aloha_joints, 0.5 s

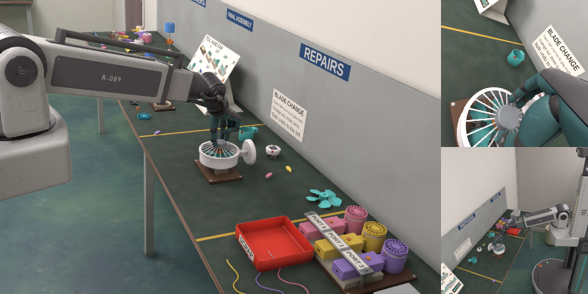R joints -3 74 56 19 -40 -31, 660 90 115, 0 0 -100, 92 40 0, 45, tips 15 17 122, 24 77 123, 6 78 123, -9 32 79, -18 32 71. Torso joints 698. Base. Camera -156 -884 712, 58 69 -44, 78 -62 7
[-0.060, 1.293, 0.056, 0.330, -0.701, -0.538, 0.49, 0.015, 0.017, 0.122, 0.024, 0.077, 0.123, 0.006, 0.078, 0.123, -0.009, 0.032, 0.079, -0.018, 0.032, 0.071, 0.698, 0.000, 0.000, 0.000]

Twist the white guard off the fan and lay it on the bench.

[-0.064, 1.285, 0.057, 0.321, -0.695, -0.533, 0.34, 0.015, 0.024, 0.122, 0.024, 0.067, 0.123, 0.006, 0.072, 0.123, -0.009, 0.032, 0.078, -0.018, 0.032, 0.071, 0.698, 0.000, 0.000, 0.000]
